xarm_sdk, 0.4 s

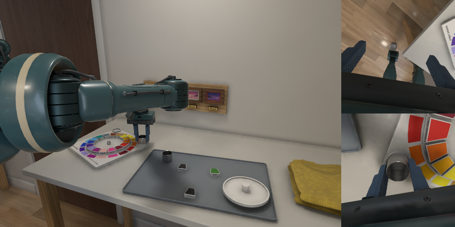R 532 -323 40, 0 0 -100, 19 98 0, 36. L 498 161 222, 0 0 -100, 0 -100 0, 110. Base. Camera -356 -425 450, 95 -2 -32, -3 -100 -2
right.set_servo_cartesian([532.3, -322.9, 40.1, 179.8, 0.0, 169.2])
right.set_gripper_position(281)
left.set_servo_cartesian([498.2, 161.4, 221.7, 180.0, -0.1, 0.0])
left.set_gripper_position(850)
base.move(0.0, 0.0, 0.0)

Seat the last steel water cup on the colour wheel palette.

right.set_servo_cartesian([532.4, -323.0, 40.3, 179.7, 0.0, 169.2])
right.set_gripper_position(374)
left.set_servo_cartesian([498.6, 161.2, 221.6, 180.0, 0.0, 0.0])
base.move(-0.1, 0.0, 0.0)
